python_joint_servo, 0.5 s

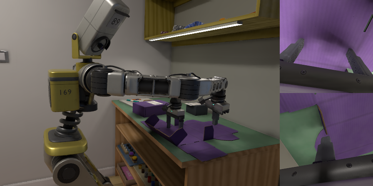R joints 87 33 -88 56 -87 77 -156, 615 -235 94, 17 16 -97, 1 99 17, 0. L joints 84 -5 -100 55 90 -78 59, 500 -57 15, 0 0 -100, 1 100 0, 100. Torso joints 361. Base. Camera -158 -912 400, 45 88 -17, 89 -45 2
right.servo_j([1.518, 0.572, -1.534, 0.985, -1.525, 1.336, -2.720])
right.gripper.move(0.000)
left.servo_j([1.463, -0.084, -1.749, 0.956, 1.577, -1.370, 1.038])
left.gripper.move(0.100)
torso.move(0.361)
base.move(0.000, 0.000, 0.000)

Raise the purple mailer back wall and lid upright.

right.servo_j([1.474, 0.419, -1.620, 0.818, -1.648, 1.284, -2.721])
left.servo_j([1.443, -0.087, -1.758, 0.943, 1.571, -1.354, 1.033])
